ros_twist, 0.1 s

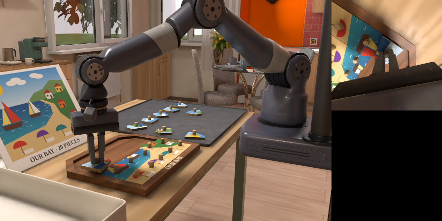R 442 495 49, -1 0 -100, 64 76 -1, 11. Base. Camera -79 1138 376, 44 -87 -24, -89 -45 0

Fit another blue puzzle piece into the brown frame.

twist: {linear: {x: 0.011, y: 0.000, z: -0.011}, angular: {x: 0.00, y: 0.00, z: 0.00}}
gripper: {position: 0.000}
cmd_vel: {linear: {x: 0.000, y: 0.000}, angular: {z: 0.00}}
